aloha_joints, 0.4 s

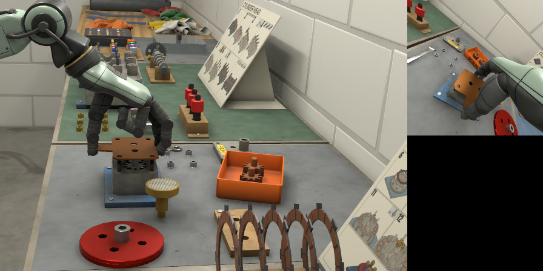R joints -20 -8 118 5 -71 -7, 484 184 86, 3 2 -100, 89 45 4, 102, tips 20 -4 149, 31 117 150, 9 117 150, -14 52 68. Torso joints 771. Camera 911 -761 452, -27 91 -31, 95 30 5
[-0.347, -0.140, 2.067, 0.081, -1.248, -0.116, 0.89, 0.020, -0.004, 0.149, 0.031, 0.117, 0.150, 0.009, 0.117, 0.150, -0.014, 0.052, 0.068, 0.771]

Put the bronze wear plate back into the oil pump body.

[-0.348, -0.154, 2.012, 0.082, -1.175, -0.122, 0.76, 0.021, 0.021, 0.150, 0.030, 0.102, 0.152, 0.008, 0.104, 0.150, -0.014, 0.052, 0.068, 0.771]
